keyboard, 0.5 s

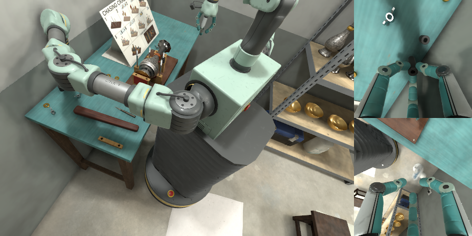R 233 491 911, 0 100 0, 33 0 95, 33, tips 0 -25 146, 22 12 146, -22 12 146. L -414 658 633, -12 99 -6, -75 -13 -64, 14, tips 0 15 145, 14 -7 145, -13 -8 146. Base. Camera 1522, 15 83 54, 98 -18 0

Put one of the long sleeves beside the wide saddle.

L> d55 r58 w14 e10 x14
